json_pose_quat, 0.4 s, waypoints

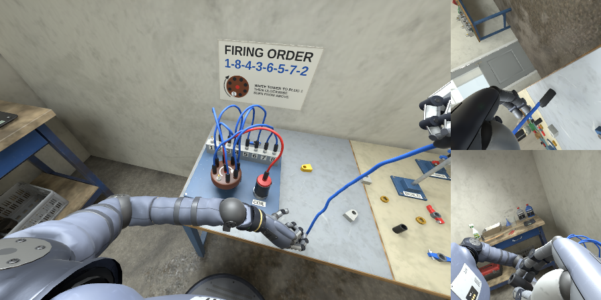R 351 -222 492, -71 54 -45, 51 84 20, 11, tips 16 33 124, 24 58 125, 7 59 125, -10 43 56, -22 42 51. L 362 -139 88, 67 -64 -37, 73 64 22, 65, tips 15 -7 125, 24 -87 125, 6 -87 125, -10 -40 66, -21 -39 60. Base. Camera 127 19 639, 65 16 -74, 24 -97 0
{"right": {"position": [0.351, -0.222, 0.492], "rotation": [0.473, -0.181, -0.833, -0.221], "gripper": 0.011, "thumb": [0.016, 0.033, 0.124], "index": [0.024, 0.058, 0.125], "middle": [0.007, 0.059, 0.125], "ring": [-0.010, 0.043, 0.056], "little": [-0.022, 0.042, 0.051]}, "left": {"position": [0.362, -0.139, 0.088], "rotation": [0.544, 0.395, 0.726, -0.148], "gripper": 0.065, "thumb": [0.015, -0.007, 0.125], "index": [0.024, -0.087, 0.125], "middle": [0.006, -0.087, 0.125], "ring": [-0.010, -0.040, 0.066], "little": [-0.021, -0.039, 0.060]}, "base": [0.000, 0.000, 0.000]}

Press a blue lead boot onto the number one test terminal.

{"right": {"position": [0.321, -0.217, 0.484], "gripper": 0.000, "thumb": [0.018, 0.054, 0.116], "index": [0.022, 0.049, 0.122], "middle": [0.005, 0.049, 0.120], "ring": [-0.011, 0.042, 0.056], "little": [-0.021, 0.042, 0.051]}, "left": {"position": [0.375, -0.155, 0.069], "gripper": 0.064}}
